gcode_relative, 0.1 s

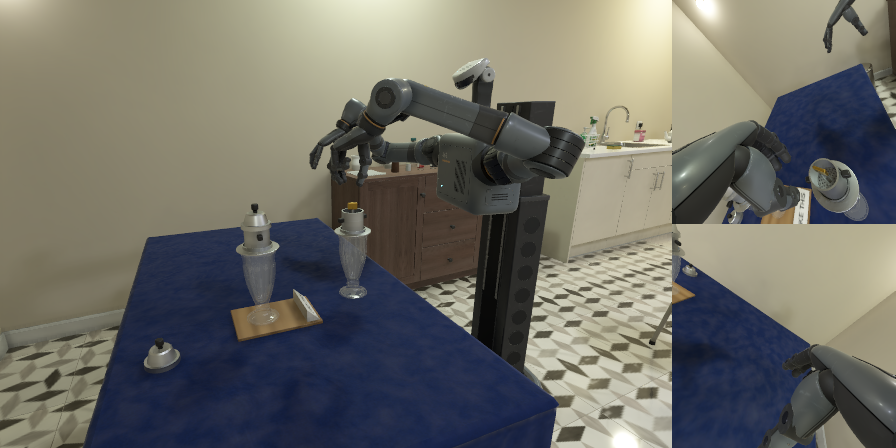R 518 -219 1050, 0 0 -100, 100 0 0, 96, tips 17 -13 122, 29 106 124, 6 107 125, -18 107 121. L 552 279 1078, 2 -5 -100, -72 69 -5, 32, tips 17 -22 124, 26 -72 125, 6 -71 124, -13 -40 66. Base. Camera 758 1176 1232, -18 -94 -28, -98 19 -1

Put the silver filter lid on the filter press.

T2 G91 G1 X2.5 Y4.7 Z3.4 A0.2 B0.4 C9.4 S31.9
